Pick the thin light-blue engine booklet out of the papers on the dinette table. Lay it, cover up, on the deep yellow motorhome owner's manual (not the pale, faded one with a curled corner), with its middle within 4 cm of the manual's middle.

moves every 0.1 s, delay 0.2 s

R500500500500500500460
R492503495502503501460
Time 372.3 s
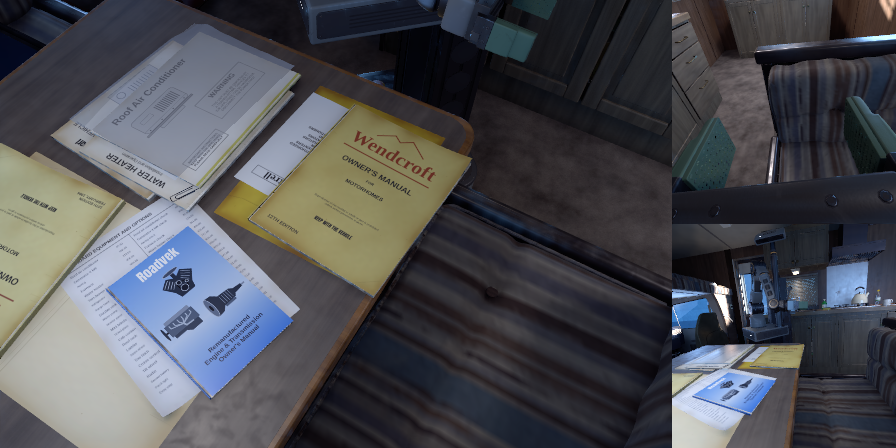C558 R565620399588506453454491412094e511550474

R480508488506508504460
R467513480509514506500
R458516475511518507500
R453518472512520507460
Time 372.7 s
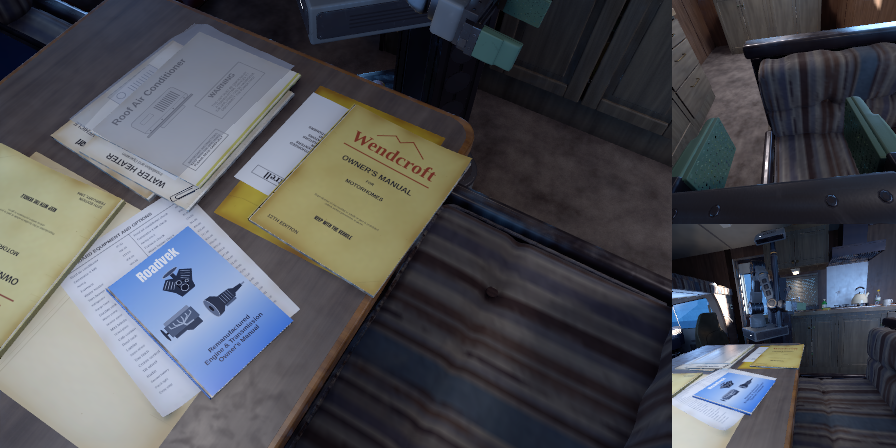C558 R559622396584512447448494415092e510550474

R450518471513520507462
R450518471513520507500
R449519471513521507500
R450519472512521506500
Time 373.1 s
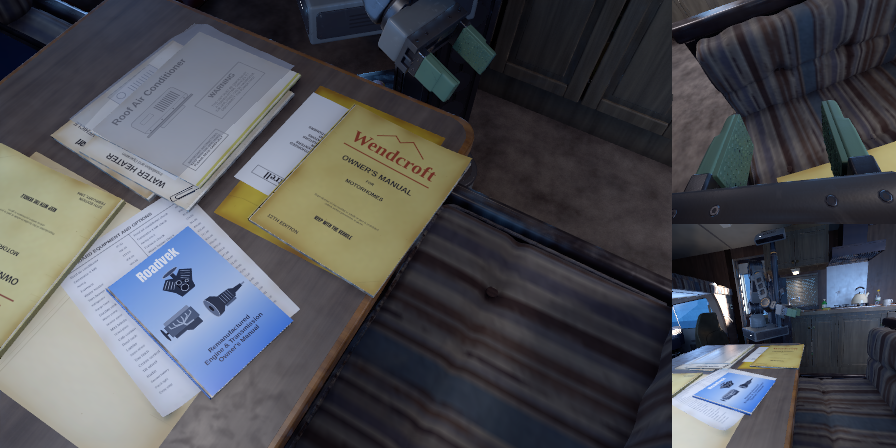C558 R540629384565530430426502432056e506550474

R449519472512522505500
R448518472511522504500
R449518473510521504500
R449518472510521504500
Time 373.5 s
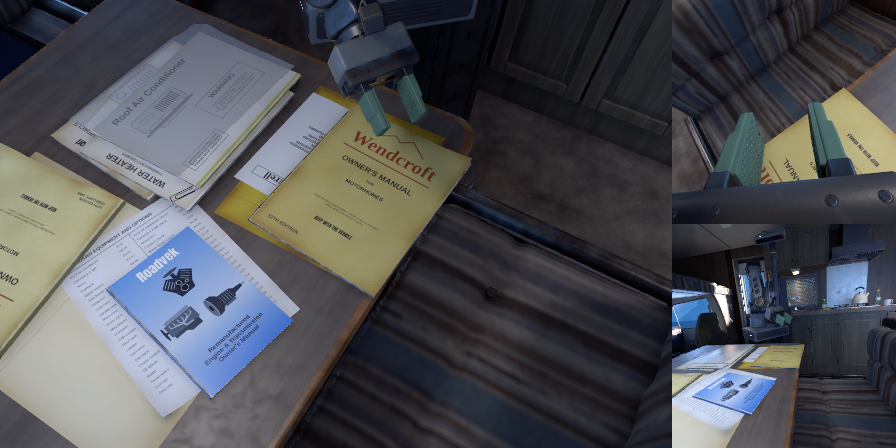C558 R519637371539548421409505458040e502552470

R449517472509522503500
R449517473508522503500
R449517474508522503500
R449517474507522502500
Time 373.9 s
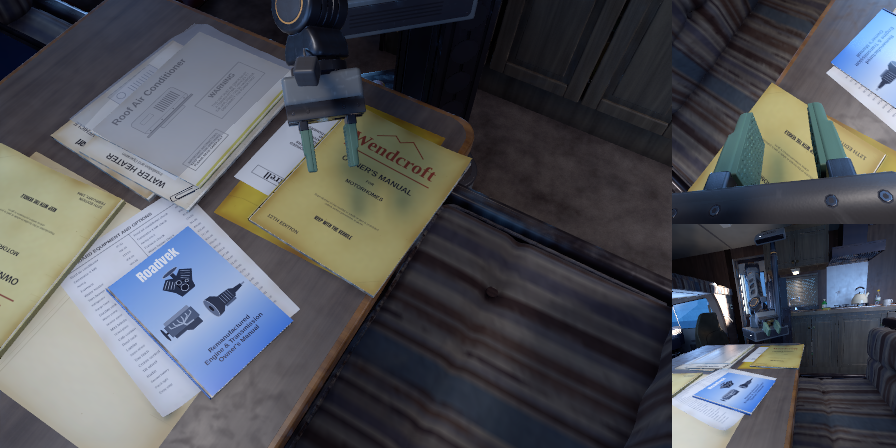C558 R498645359513560421401505488040e499558463

R449516473506522502500
R448516473504522502500
R449515472503522502500
R450514473501522501500
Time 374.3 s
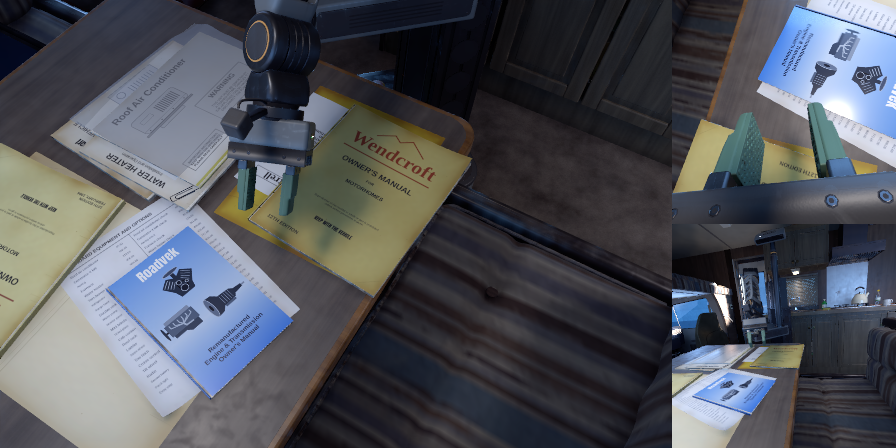C558 R477653348487568428402502519040e495567453

R453514474500520501500
R458517477499516501500
R466521482499510501500
R476521486
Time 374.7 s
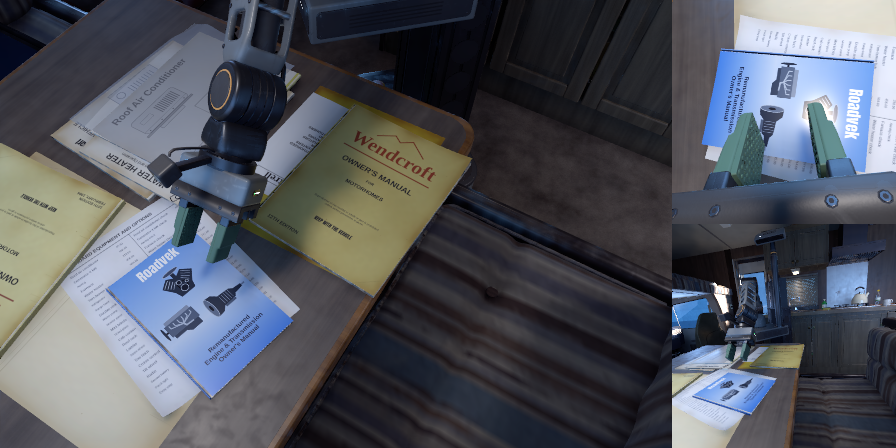C558 R457659337466569436412500547040e490583444

R481520488
R488514492
R495506496
hold
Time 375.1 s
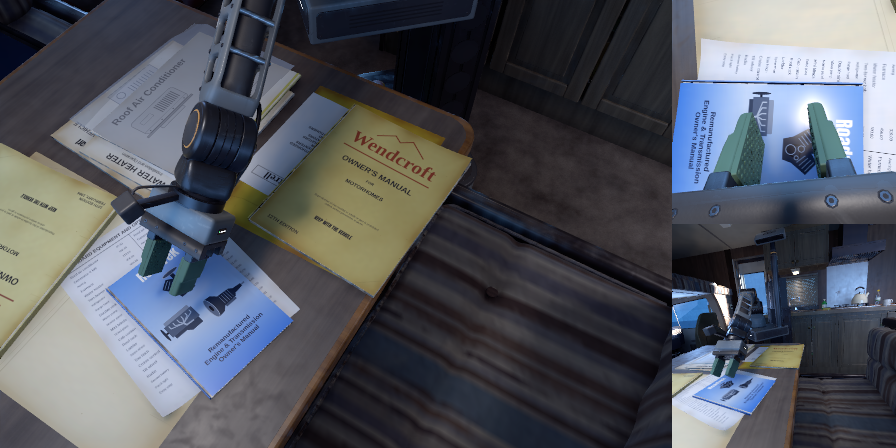C558 R447668332462569438415500552040e485600439

hold
hold
hold
Re500501500
R500499500e501503501
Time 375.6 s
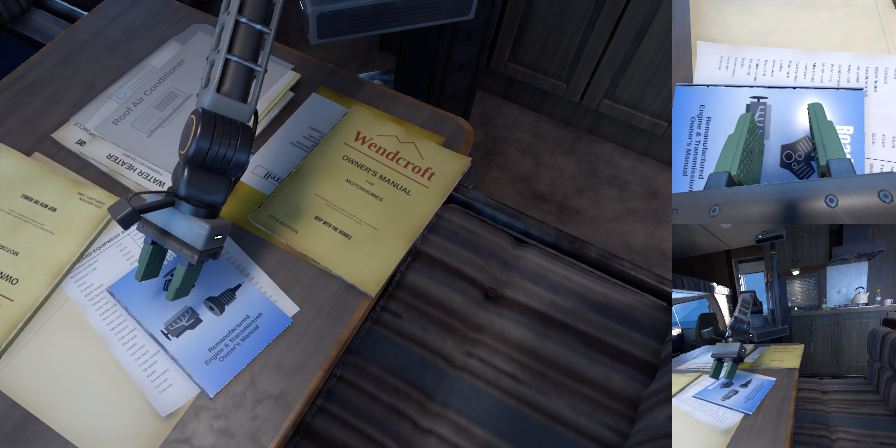C558 R446669331462568438414500552040e484603439

R500499500500501500500e501504501
Re501505502
Re501506502
Re501508503
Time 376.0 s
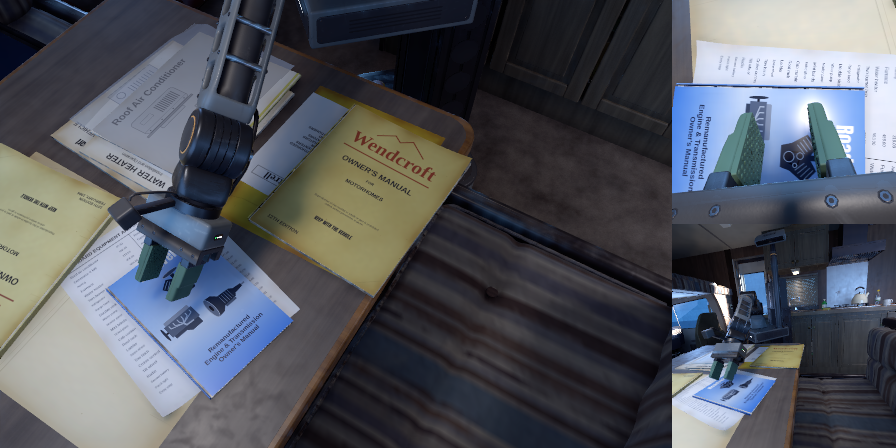C558 R446669331462568438415500552040e485604439

Re501508503
Re501509503
Re501509503
Re501510503
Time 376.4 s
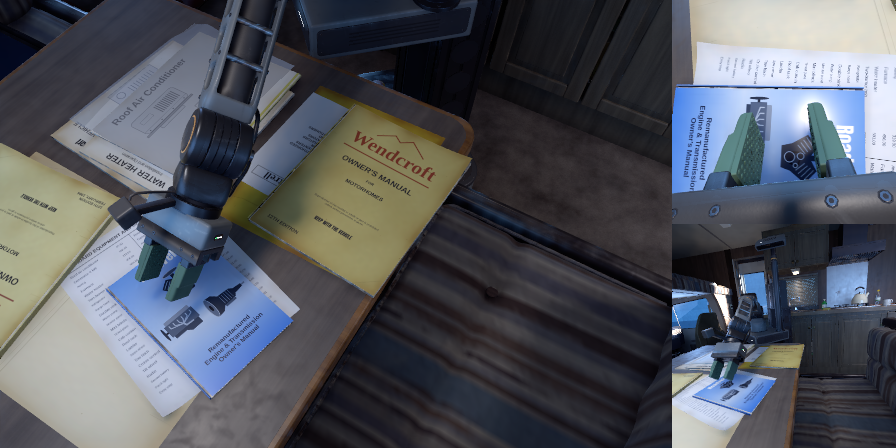C558 R446669331462568438415500552040e485607440

Re501511503
R499500500e500511503
Re500509502
R500500500e500507502
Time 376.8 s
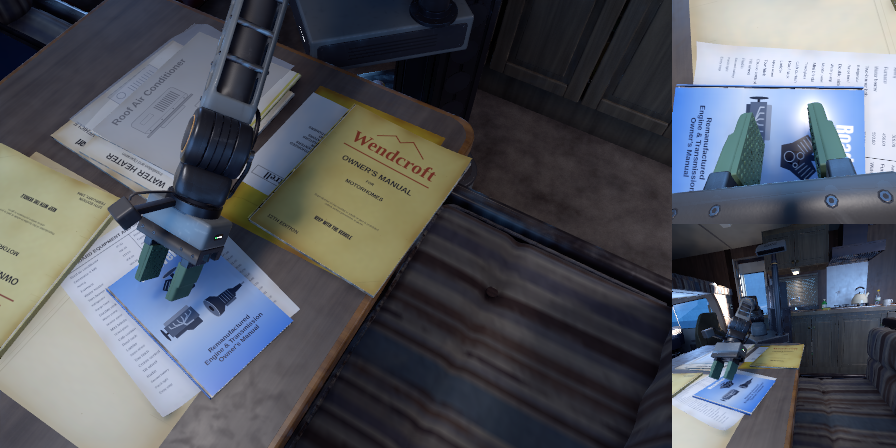C558 R446669331462568438415500552040e485611441

Re500506501
R500501500
hold
hold
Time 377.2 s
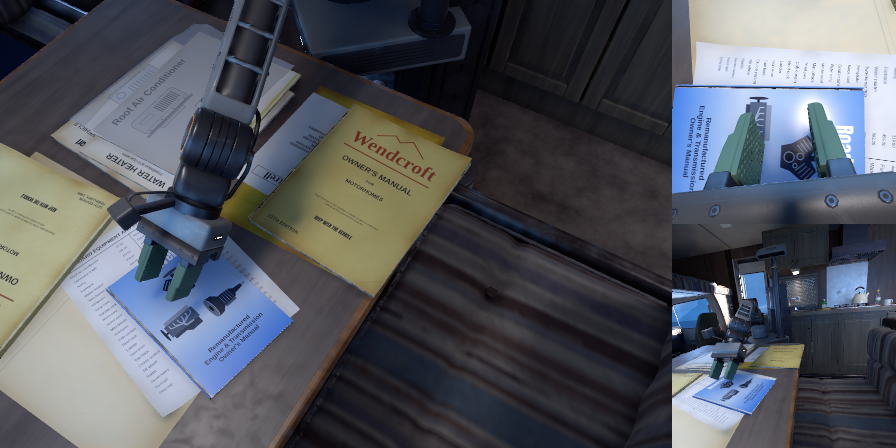C558 R446669331462568438415500552040e485615442

hold
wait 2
R501502500
R502503499500499500500
R503505498
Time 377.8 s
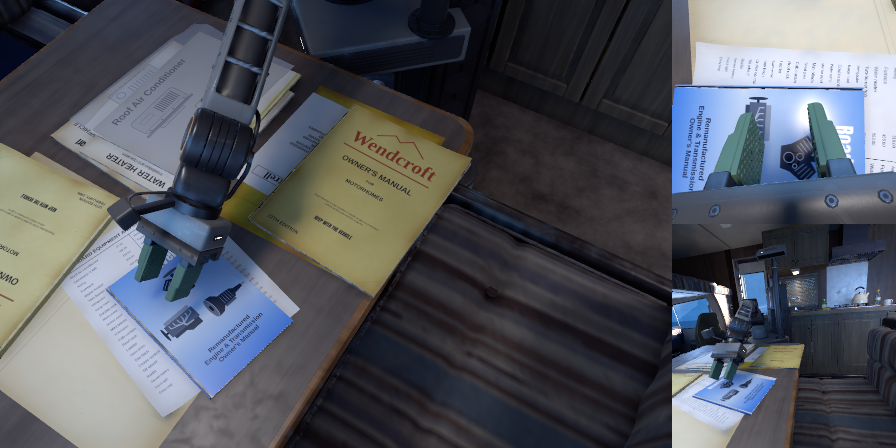C558 R446669331462568438415500552040e485615442

R503505498
R503505498
R502505498
R502505498500499500500
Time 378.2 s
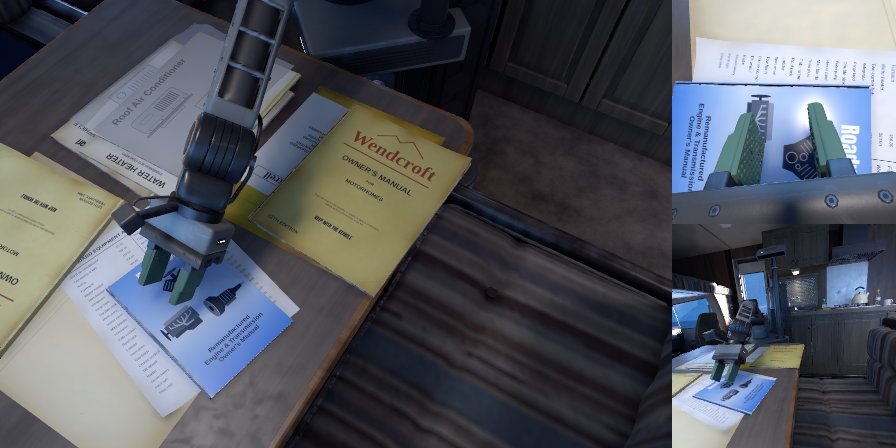C558 R447671330462568438414500552040e486616441

R503505498
R503504498
R503505498
R502506499
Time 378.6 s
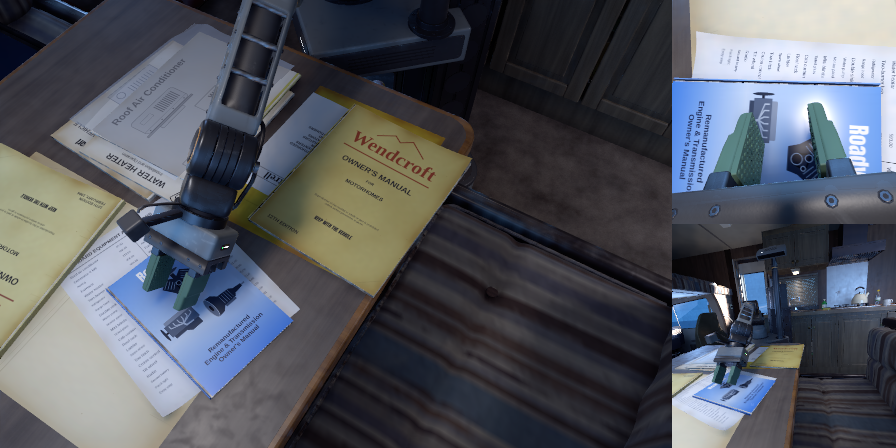C558 R448673330463568437414500551040e486618441

R501506500
R500506500
R499506500
R499505500
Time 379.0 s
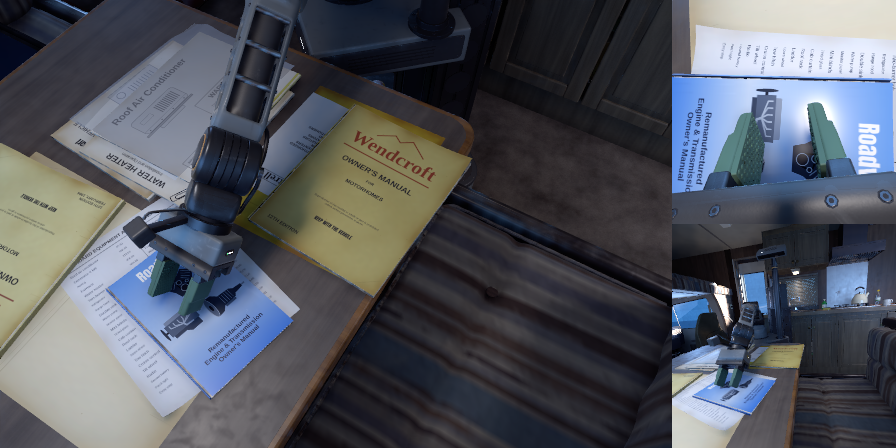C558 R449675329463568437414500551040e486619440

R500500500
hold
hold
hold
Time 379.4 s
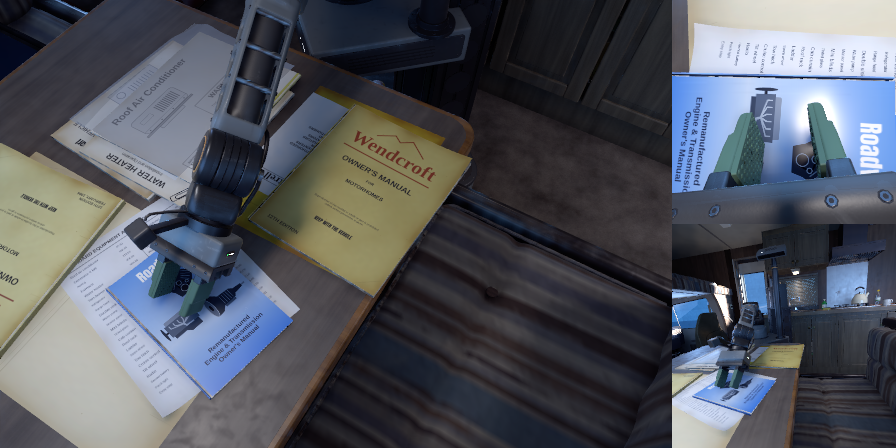C558 R449676329463568437414500551040e486620440

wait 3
R503500499499499500500
R507500498
R512501497500498500500
R515501496
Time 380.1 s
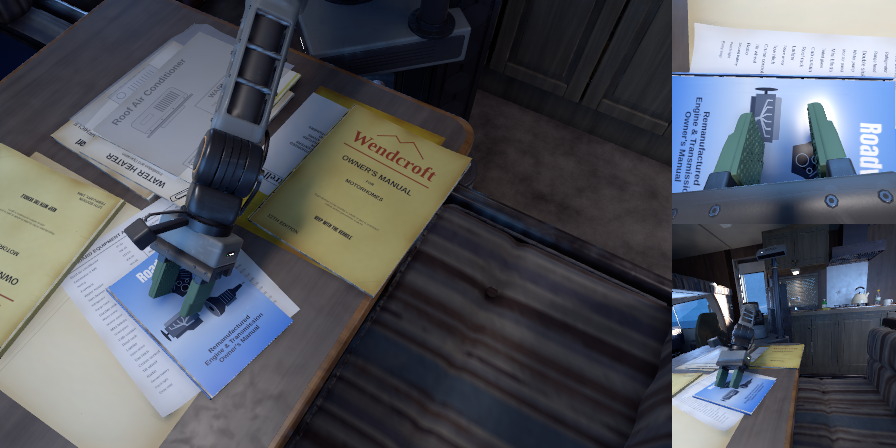C558 R450676329463568437414500550040e486620440

R518501495500498499500
R521501495500497499500
R521501495500497500500
R520501494500497500500
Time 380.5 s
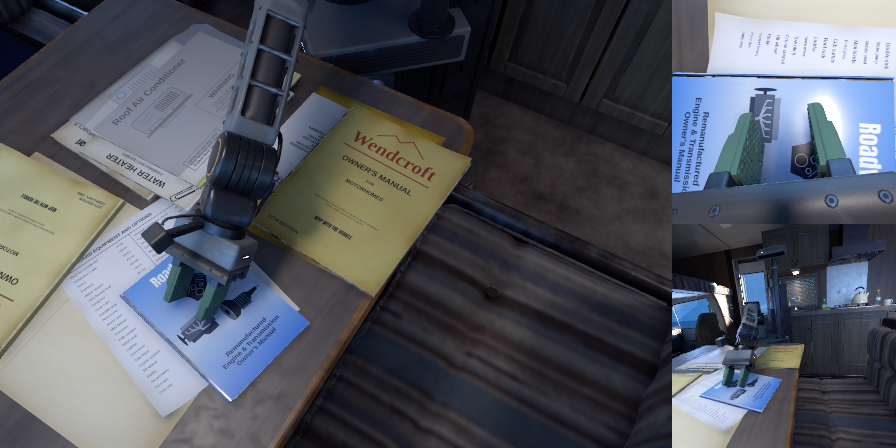C558 R456676327465568436412501548040e489619440

R521501494
R520501495500498500500
R521501495500497500500
R520501495500497500500
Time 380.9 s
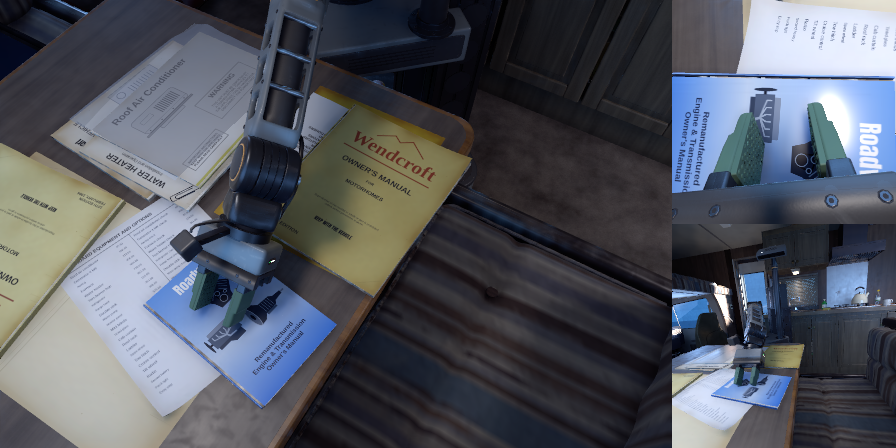C558 R464676325468568434411501545040e492620439

R520500494500498500500
R521501494500498500500
R520501494500497500500
R521501495500497500500
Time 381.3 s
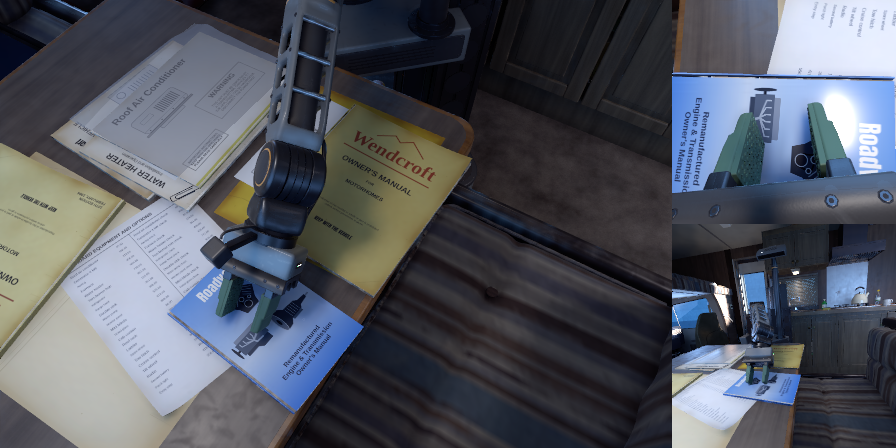C558 R473676323470568433409501542040e496620438

R521501494500497500500
R520501495
R520501495500498500500
R517501495500498500500
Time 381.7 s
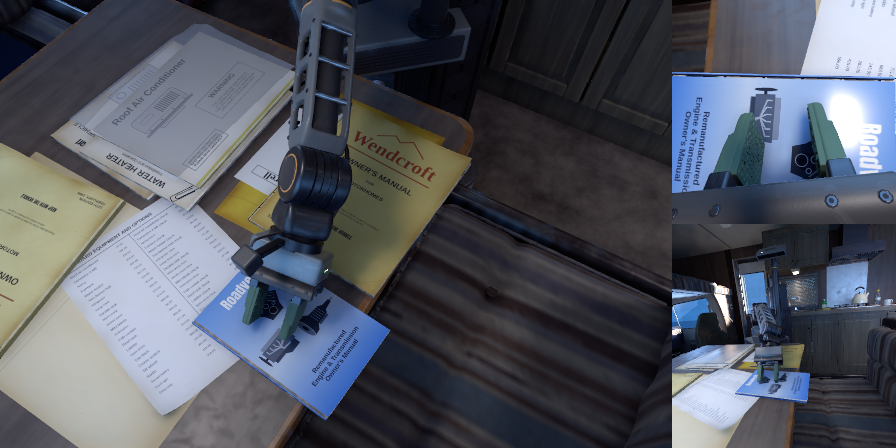C558 R482676321472568432407500538040e500622437

R514501496501498499500
R509501498
R504500499500499500500
hold
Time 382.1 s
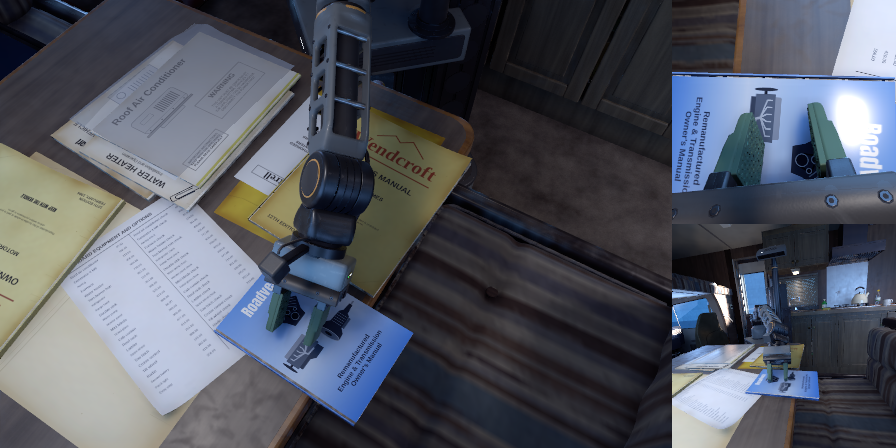C558 R489676319474568431407501536040e503625436

hold
hold
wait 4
R501490503500499502540
R503481505501497505540
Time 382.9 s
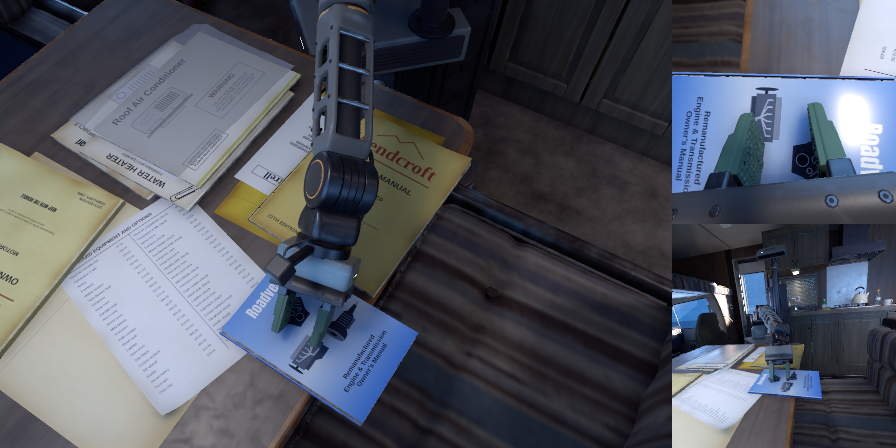C558 R490676319475568431406501535040e503625436

R509477505502494511540
R515482505503491516540
R521486504504489520540
R523487504504487523537
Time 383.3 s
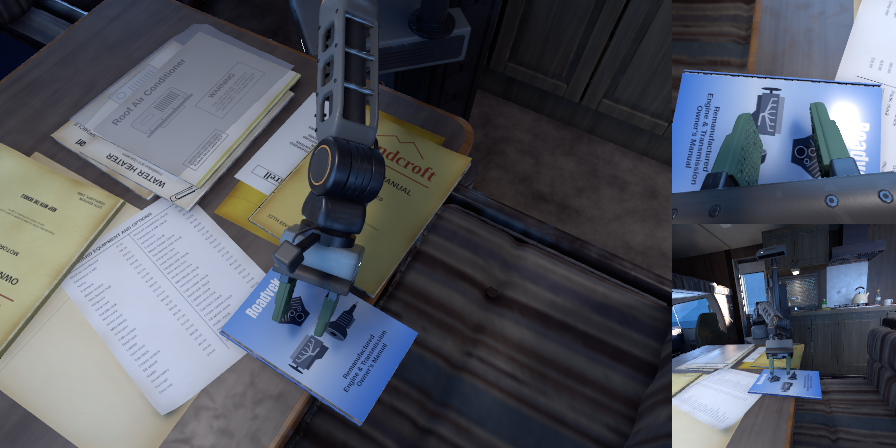C558 R492670320473567431405492530048e504619438

R525490503505486524500
R525490503505487524500
R525490503504487524500
R526491503504487524500
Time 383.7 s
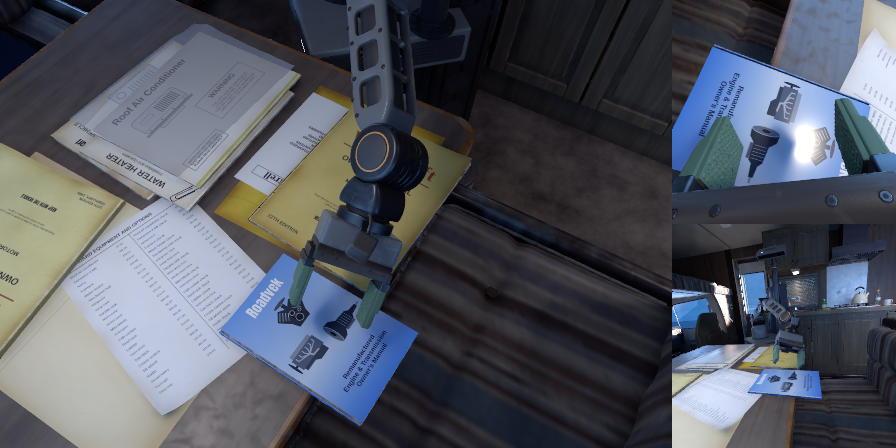C558 R501665322465561429409461512084e511614440

R527493503504487524500
R528496503504487523500
R529498503505487523500
R529499503505487523500
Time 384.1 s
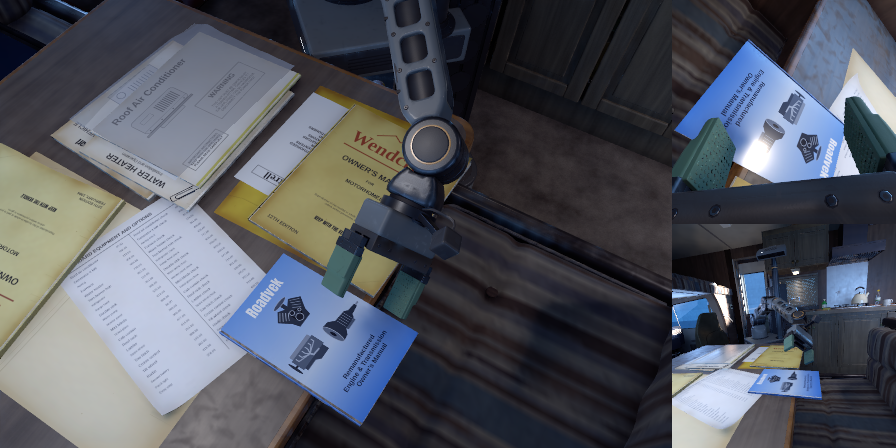C558 R512661324459551424428431493094e517612442

R528500503504487522500
R524503502504488521500
R515513499503490519500
R505523495503492515500
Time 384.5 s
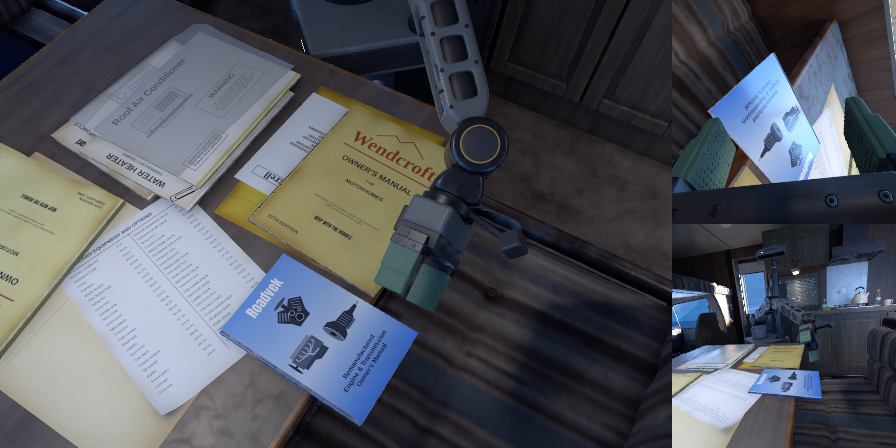C558 R524660325458541419458412477094e523612443

R497524491502494510500
R492519488501496506500
R489514485500498503500
R488510484500499501500
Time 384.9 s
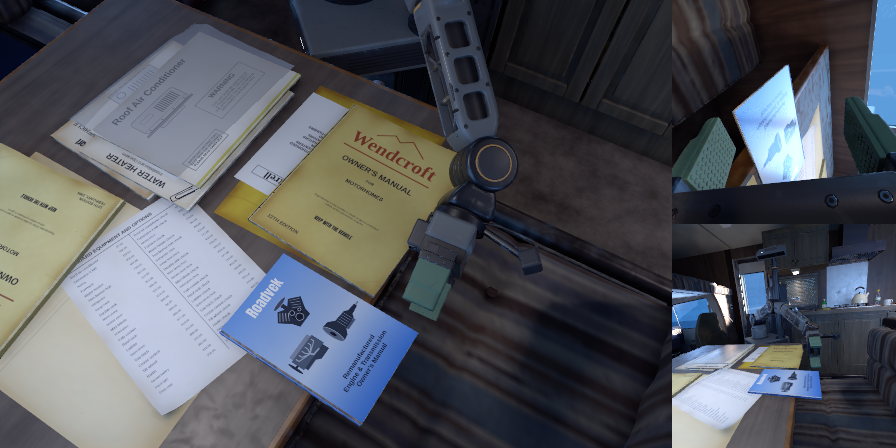C558 R528668324460535416482406470094e525619441

R488507485
R489506487
R494503492
hold
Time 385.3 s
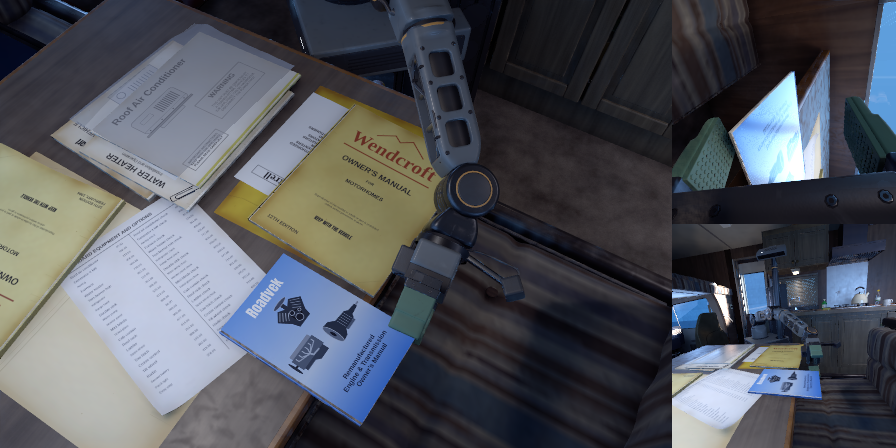C558 R523673317460534415486406469094e523630438

R500499500
R500500500
hold
hold
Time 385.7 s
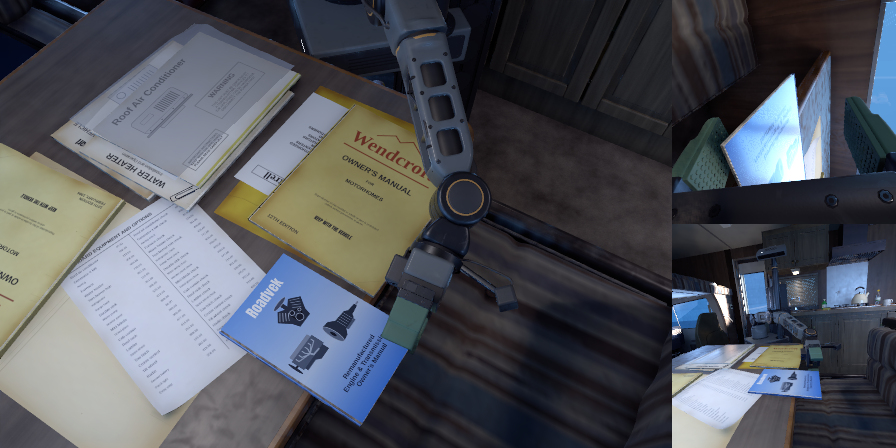C558 R522674315460534415485406469094e522634437

R500499500500500500460
R500499500500500500460
R500499500500500500460
R500498499499500501500
hold
R499498499499500500460
